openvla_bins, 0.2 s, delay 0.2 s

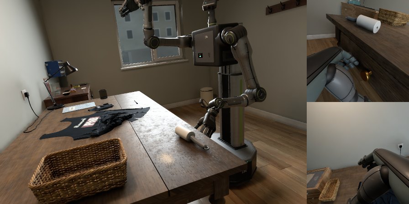R -135 -589 1146, 8 81 -58, -100 8 -2, 114, tips 18 -13 147, 25 124 148, 5 125 149, -15 125 145, -33 123 122. L 255 200 1099, -61 76 23, 3 -27 96, 100, tips 18 3 148, 25 -115 149, 5 -114 149, -15 -115 144, -32 -113 127. Camera 1172, -12 -96 -26

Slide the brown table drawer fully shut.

128 128 128 128 128 128 255 128 128 128 128 128 128 128 128 128 128 128 128 128 128 128 123 128 126 128 128 128 223 128 128 128 128 128 128 128 128 128 128 128 128 128 128 128
